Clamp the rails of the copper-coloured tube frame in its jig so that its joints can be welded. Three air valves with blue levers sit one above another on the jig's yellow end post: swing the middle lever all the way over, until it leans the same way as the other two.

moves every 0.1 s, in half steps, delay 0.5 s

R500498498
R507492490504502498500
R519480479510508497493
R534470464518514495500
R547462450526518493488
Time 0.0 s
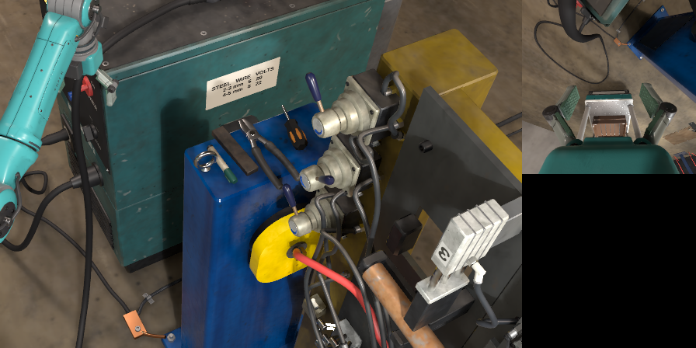C552 R439776509500600500597500475096

R553458443528520491500
R555456443528520491484
R555456443528520491500
R557458441529522489495
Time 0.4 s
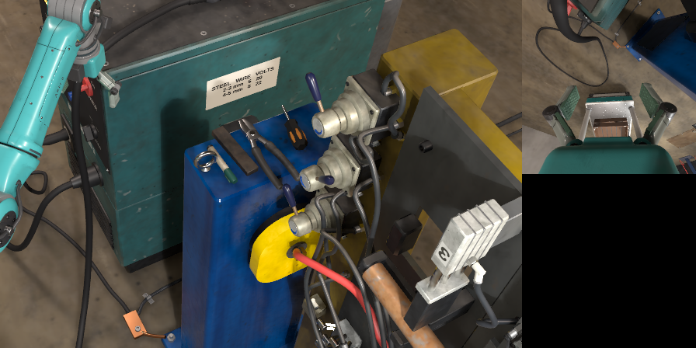C552 R443773505503600508595500469096

R557460441529522489500
R557460443531522490496
R555462443530522492500
R555464441528520491495
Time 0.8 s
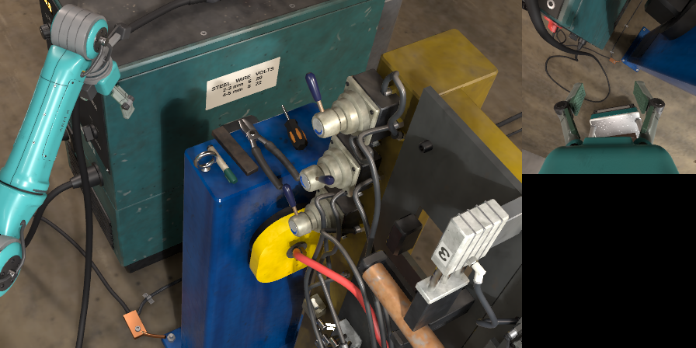C552 R455763492512595529589503455080

R557464441529520489500
R555466441529522489496
R555466441531522490500
R555466441531522490495
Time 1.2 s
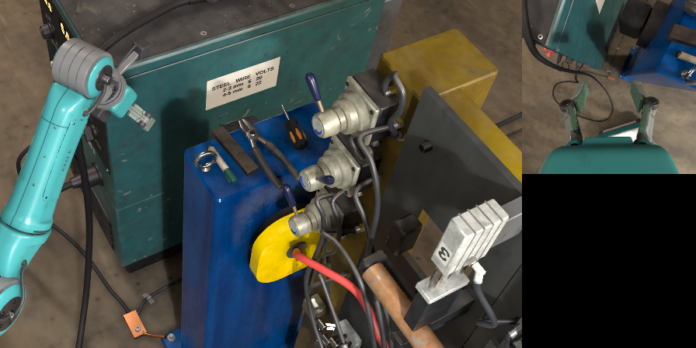C552 R468755479525585547581509442070

R555468441528522491500
R555470441528520491496
R555472441531520490500
R555472441531522490500
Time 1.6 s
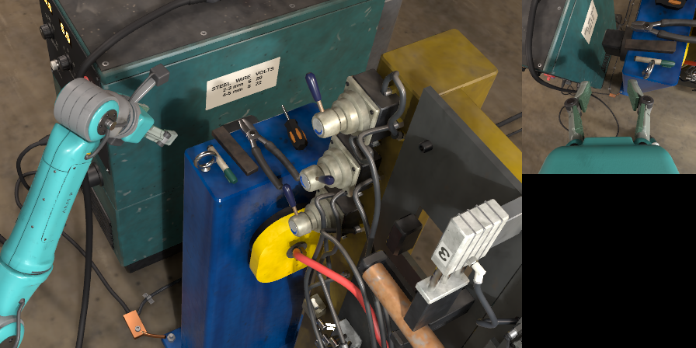C552 R481747466539570559571517432061

R555472441531522490500
R555474439531522490500
R555476439531522490500
R555476439529522489500
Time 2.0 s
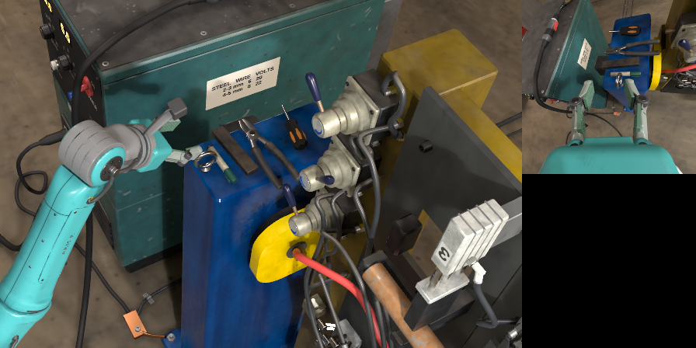C552 R493741453554553566562529427052

R555478439529522489500
R555480439531522490500
R553482439531522490500
R553482439531522490500
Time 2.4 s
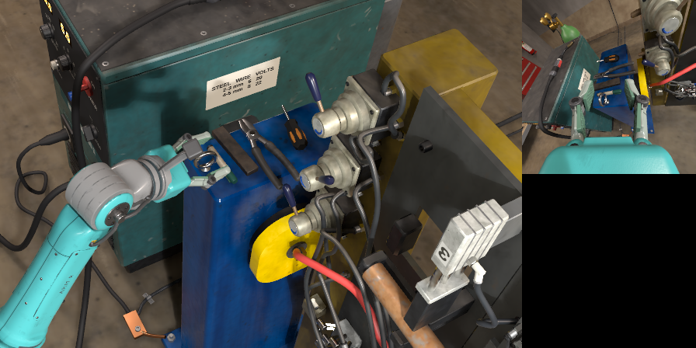C552 R506735440568533566552542426052

R547484446526520491500
R536488460520516493500
R521494475512510497500
R507496488504504498500
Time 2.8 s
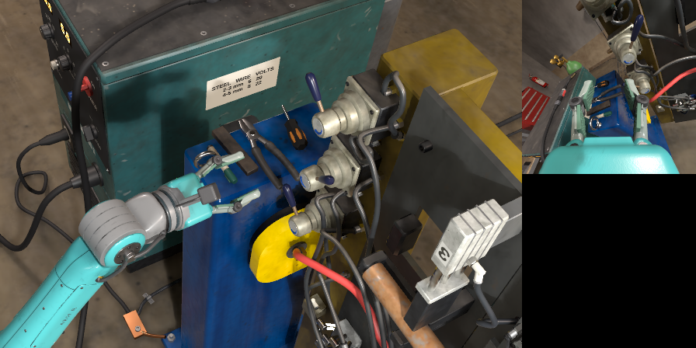C552 R518731426580513559544555429052

hold
hold
R498498500
hold
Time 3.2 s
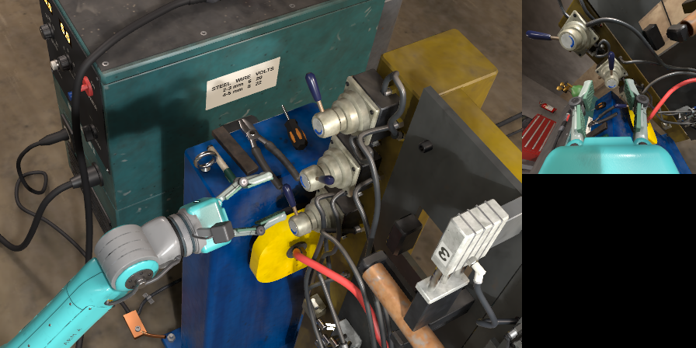C552 R527729417586501551539564434052

hold
R498496498
hold
hold
R502496500
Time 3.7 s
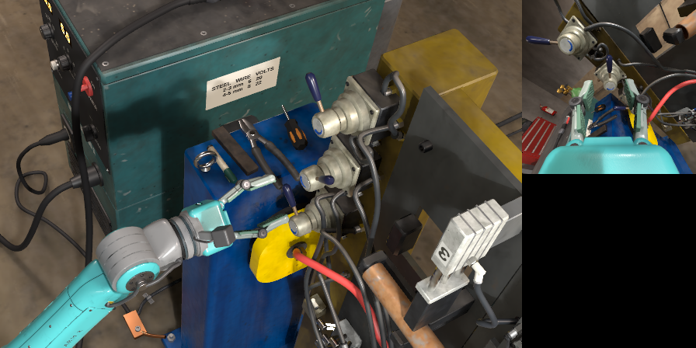C552 R527729417586500550538564434052

R518494507
R539492514
R557490523
R565490527
R563492527
R557492525
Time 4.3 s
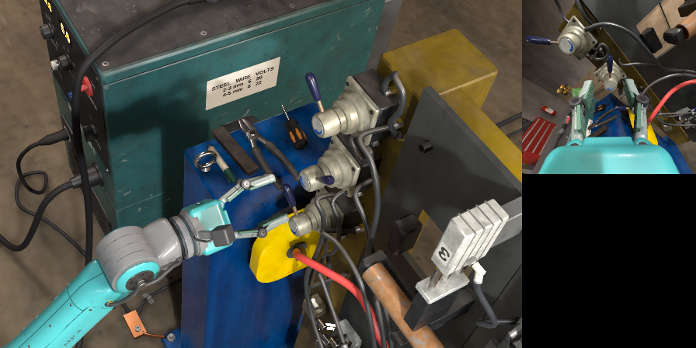C552 R528728417586500550538564434052

R543494520
R527498513
R514498507
R506496502
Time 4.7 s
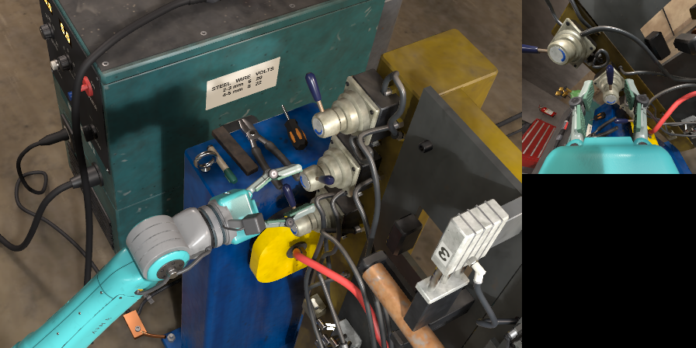C552 R541727423586500550539564434052

R502498500
hold
hold
R498496498500500500460
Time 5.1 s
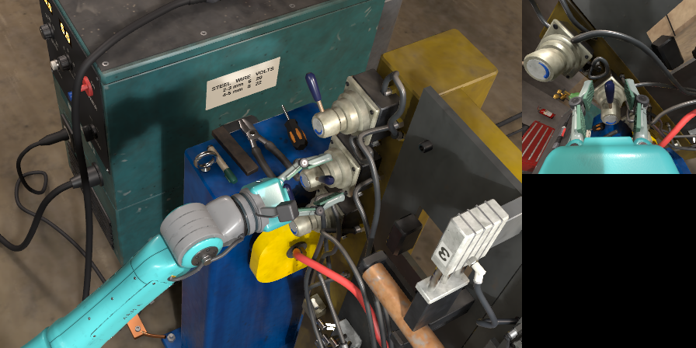C552 R549726428586500550538564434052

R498496498500500500460
R498496498500500500460
hold
R498498498500500500460
R498498498500500500464
hold
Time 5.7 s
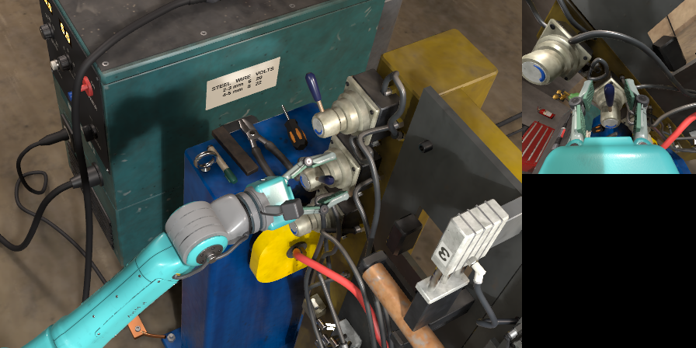C552 R550726428586500550538564434052

hold
hold
hold
hold
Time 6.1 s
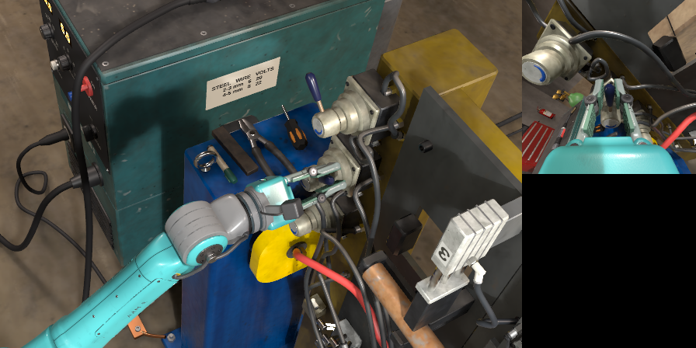C552 R550726428586500550538564433014

hold
R496494502494500496500
R494492506486500491500
R491488512477500485500
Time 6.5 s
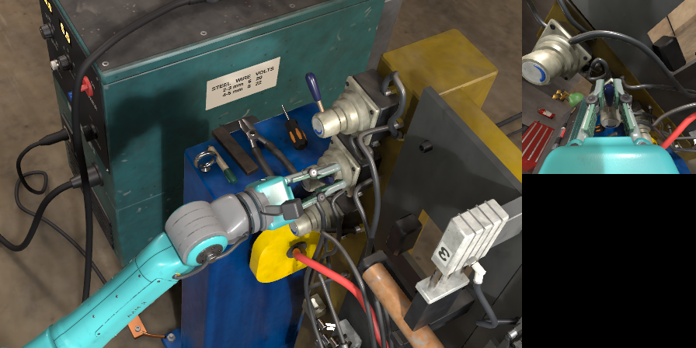C552 R550726428586500550538564433014

R489486515469500480500
R489486515467498480500
R487488517467498480500
R487490517467500480500
R487490517469500480500
R487492517469498480500
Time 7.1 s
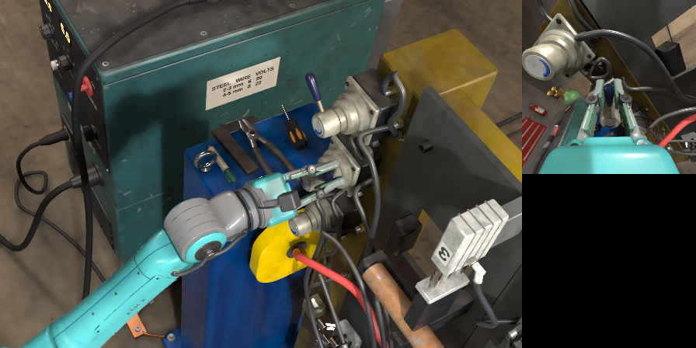C552 R549725430587500550543551426014

R487494519467498480500
R487496519467498480500
R487498517469500480500
R487500517469500482500
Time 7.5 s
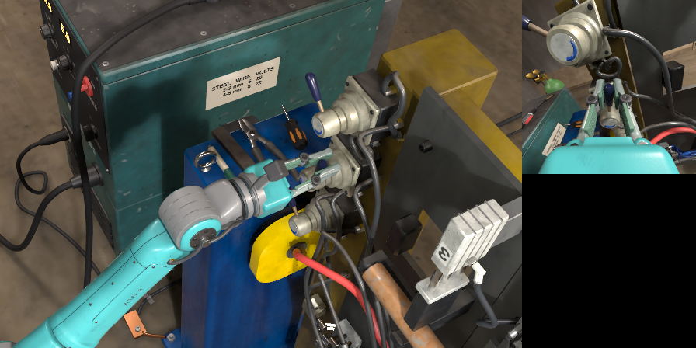C552 R547723433587500550548524416014

R487500519467498480500
R487502517467498480500
R487504517469498480500
R487506517469500482500
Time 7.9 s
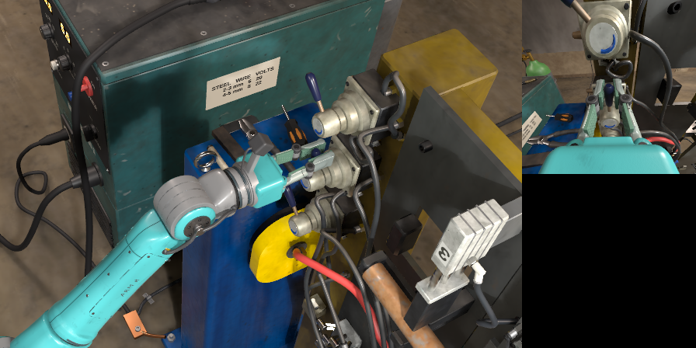C552 R545723437587500550550495414014

R489508517467500482500
R489510515467498480500
R489510513469498482500
R491508512475500487500
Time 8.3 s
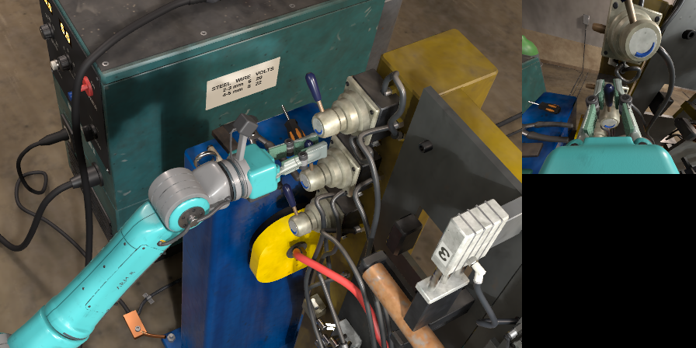C552 R542723441587500550547466418014

R494506508482500491500
R496502504490498495500
hold
R498502502
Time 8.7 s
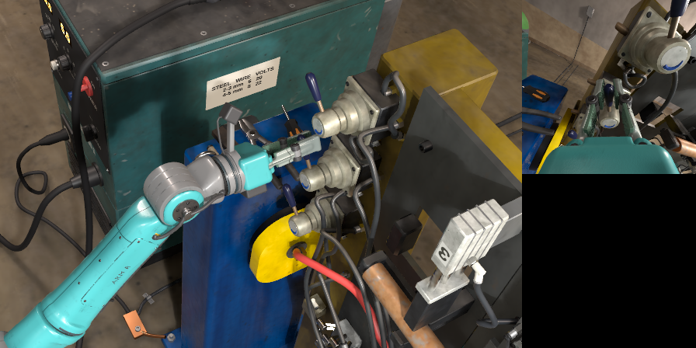C552 R540725445586500550540441430014

R498502502498500498500
hold
hold
R498498498500500500500
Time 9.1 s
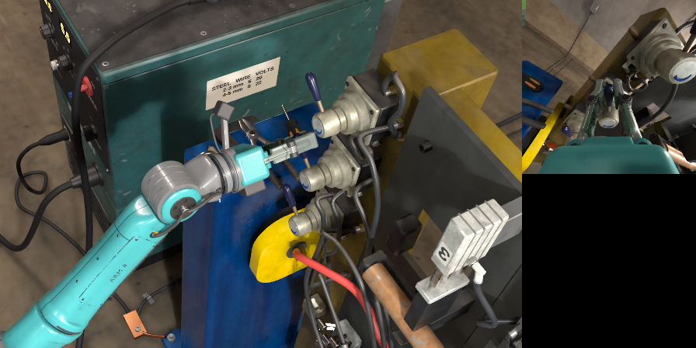C552 R540726446586500551537432437014

hold
hold
hold
hold
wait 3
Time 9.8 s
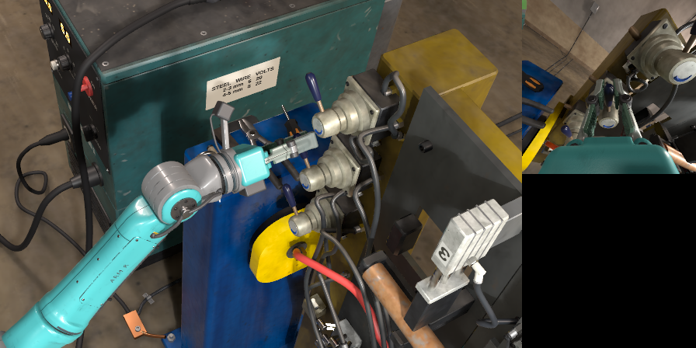C552 R540726446586500551537432437014

R498496498500500500536
hold
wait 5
R484500491498500498500
R461502480
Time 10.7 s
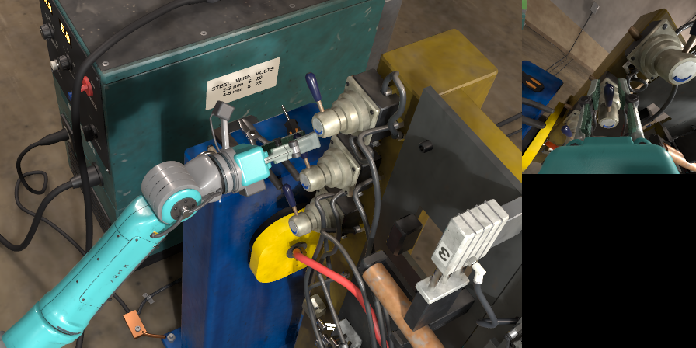C552 R540726446586500551537432437048

R436500467
R418498454
R420498452
R432498458
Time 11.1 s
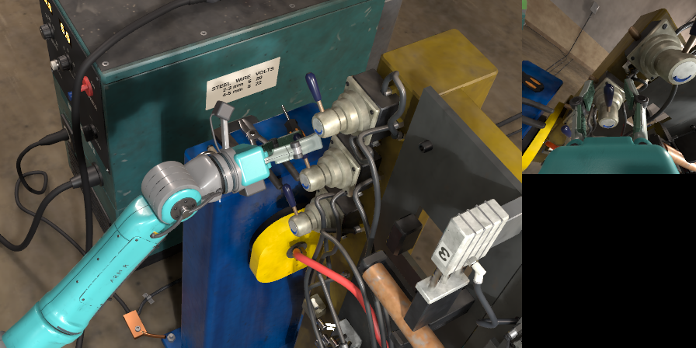C552 R538726445586500551537431438050

R455498474
R483498489
hold
hold
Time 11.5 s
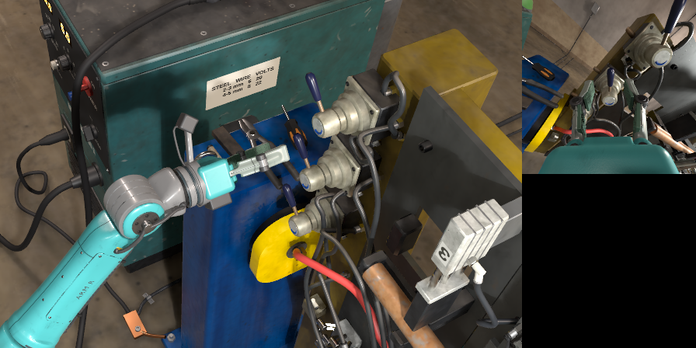C552 R522727436586500551536431438050

hold
hold
hold
hold
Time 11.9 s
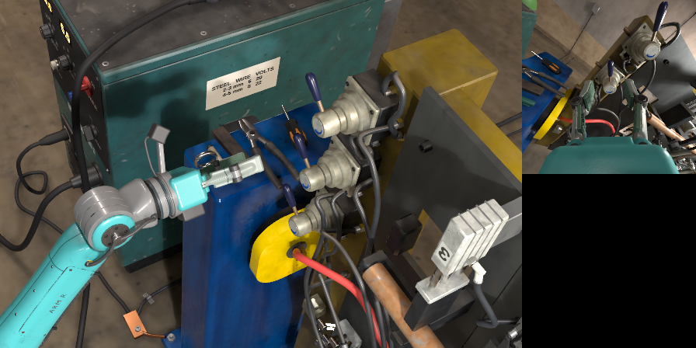C552 R517727433586500551536431438050

hold
hold
hold
hold
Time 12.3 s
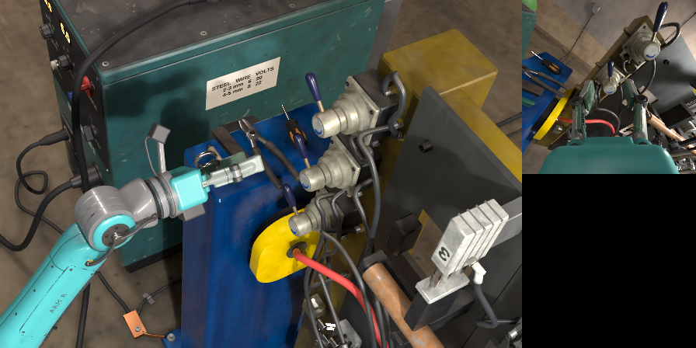C552 R517727433586500551536431438050

hold
hold
hold
hold
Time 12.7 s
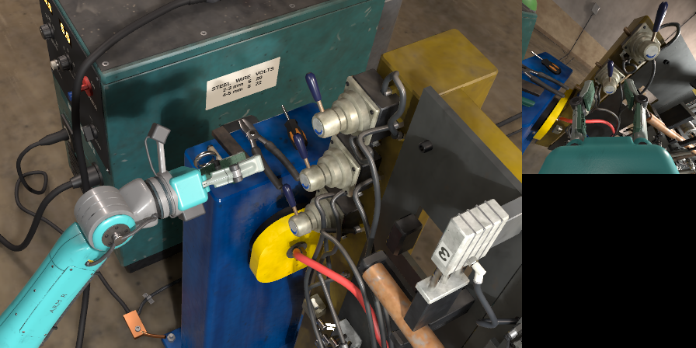C552 R517727433586500551536431438050

done
